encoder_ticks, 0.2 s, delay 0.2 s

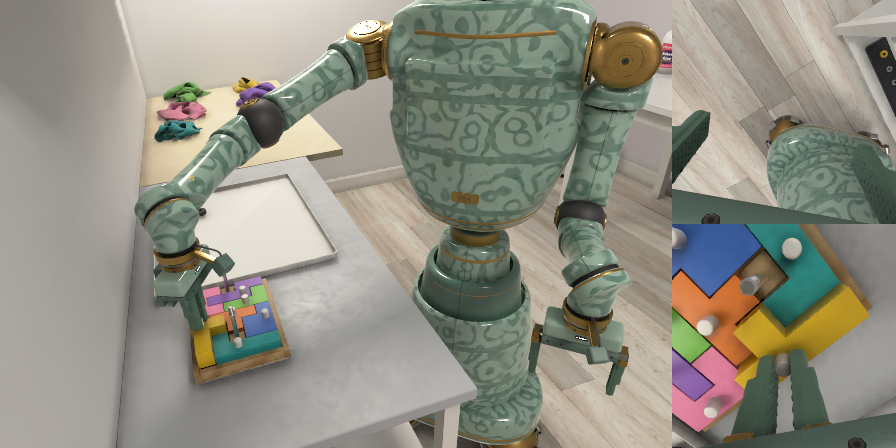R joints 81 26 -72 37 -138 100 -129, 642 -334 834, -1 0 -100, 95 30 0, 11. L joints 12 -4 5 105 48 -137 45, 401 254 709, 0 0 -100, 0 -100 0, 110. Torso joints 291. Base. Camera 1073 196 1373, -75 -42 -51, -45 89 -7
2970,2348,1227,2475,478,3185,586,11,2179,2008,2108,3247,2592,490,2565,110,291,0,0,2048

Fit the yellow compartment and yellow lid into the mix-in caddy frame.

2961,2340,1229,2460,481,3170,586,0,2179,2008,2108,3247,2592,490,2565,110,291,0,0,2048
